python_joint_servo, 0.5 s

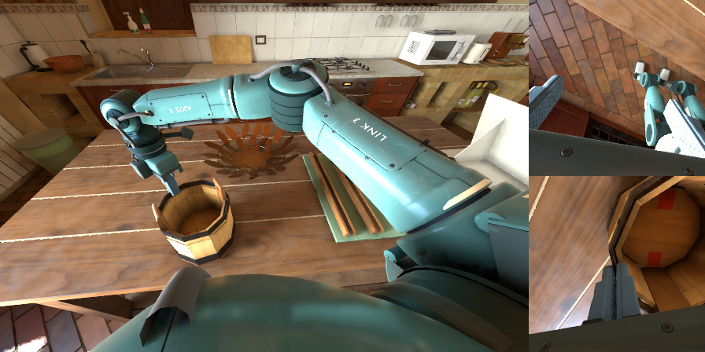R joints 100 -6 -103 64 -73 84 -55, 476 85 159, -4 -2 -100, -84 -54 5, 3. L joints 1 116 21 100 120 -106 19, 341 430 378, 0 1 -100, 1 -100 -1, 110. Torso joints 478. Base. Head -21 45. Camera 106 -29 509, 66 -26 -70, -36 -93 0
right.servo_j([1.746, -0.099, -1.795, 1.115, -1.274, 1.471, -0.963])
right.gripper.move(0.003)
left.servo_j([0.026, 2.023, 0.373, 1.743, 2.100, -1.849, 0.336])
left.gripper.move(0.110)
torso.move(0.478)
base.move(0.000, 0.000, 0.000)
head.move(-0.367, 0.780)

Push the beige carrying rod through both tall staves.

right.servo_j([1.762, -0.096, -1.784, 1.117, -1.266, 1.484, -0.963])
right.gripper.move(0.027)
left.servo_j([0.027, 2.022, 0.373, 1.744, 2.100, -1.849, 0.337])
head.move(-0.365, 0.780)
